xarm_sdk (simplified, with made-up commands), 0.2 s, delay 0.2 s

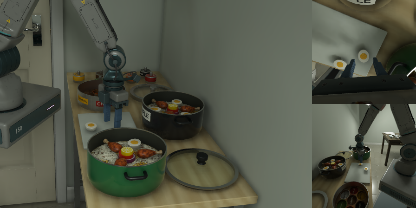R 439 73 78, 0 0 -100, 83 -55 0, 51. Base. Camera 885 -1059 668, -23 89 -39, 96 28 7
arm.set_servo_cartesian([439.3, 72.6, 78.1, -179.9, 0.1, 56.5])
arm.set_gripper_position(392)
base.move(0.0, 0.0, 0.0)

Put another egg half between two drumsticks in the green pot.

arm.set_servo_cartesian([437.6, 74.0, 52.5, -179.9, 0.1, 55.6])
base.move(-0.1, 0.0, 0.0)
